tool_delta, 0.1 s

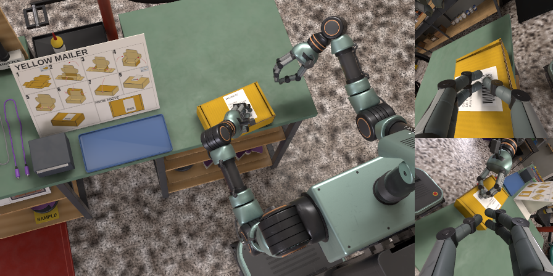R 293 1568 771, -62 66 -42, -78 -53 32, 4, tips 0 -11 146, 12 10 147, -12 9 147. L 192 1663 682, 48 64 60, 26 54 -80, 0, tips 0 6 143, 12 -10 147, -12 -10 147. Base. Camera 2583, 3 94 34, 100 -4 0

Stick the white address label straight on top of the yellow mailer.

R498501501500500500500t500500500i500500500m500500500 L493503505498498499517t500518507i500499500m500501500 B500500500
